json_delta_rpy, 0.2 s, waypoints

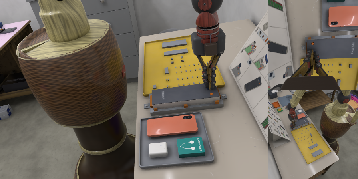R 517 -143 819, 0 -1 -100, -100 -8 0, 0. Camera 435 -822 1314, -20 79 -58, 98 11 -19

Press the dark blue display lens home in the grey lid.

{"arm": {"position": {"x": 0.6, "y": 0.3, "z": -4.0}, "rotation": {"roll": 0.1, "pitch": 0.3, "yaw": 0.0}}}
